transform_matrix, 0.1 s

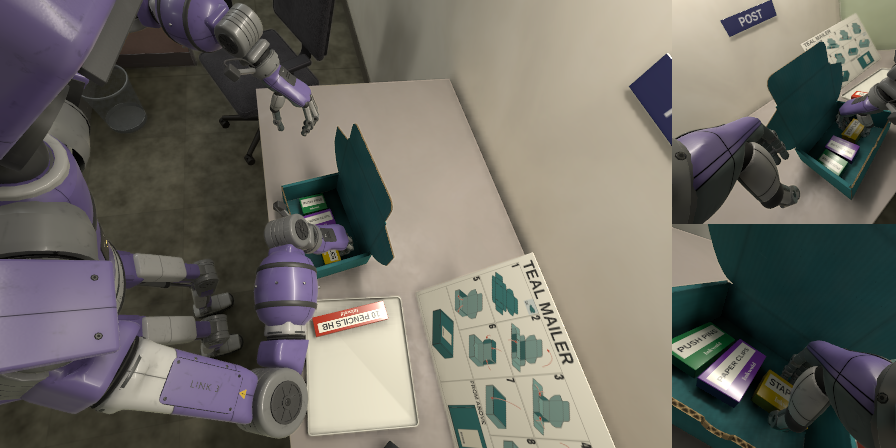R 465 -56 24, 0 0 -100, 100 -2 0, 42, tips 15 18 125, 21 75 126, 4 75 125, -13 75 122. L 449 194 205, -8 -16 -98, -91 43 0, 40, tips 16 -19 124, 21 -74 125, 4 -74 125, -13 -75 122. Base. Camera 318 -316 810, 22 36 -91, 94 -34 9
right matrix: 0.016 1.000 -0.004 0.465 1.000 -0.016 0.002 -0.056 0.002 -0.004 -1.000 0.024; gripper: 0.042; thumb: 0.015 0.018 0.125; index: 0.021 0.075 0.126; middle: 0.004 0.075 0.125; ring: -0.013 0.075 0.122
left matrix: -0.418 -0.905 -0.078 0.449 -0.891 0.425 -0.157 0.194 0.175 0.004 -0.985 0.205; gripper: 0.040; thumb: 0.016 -0.019 0.124; index: 0.021 -0.074 0.125; middle: 0.004 -0.074 0.125; ring: -0.013 -0.075 0.122
base: 0.000 0.000 0.000

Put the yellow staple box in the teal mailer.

right matrix: 0.016 1.000 -0.003 0.465 1.000 -0.016 0.002 -0.056 0.002 -0.003 -1.000 0.035; gripper: 0.050; thumb: 0.015 0.013 0.125; index: 0.021 0.081 0.126; middle: 0.004 0.081 0.125; ring: -0.013 0.080 0.122
left matrix: -0.418 -0.905 -0.077 0.449 -0.892 0.425 -0.157 0.194 0.175 0.004 -0.985 0.206; thumb: 0.015 -0.020 0.124; index: 0.021 -0.075 0.125; middle: 0.004 -0.075 0.125
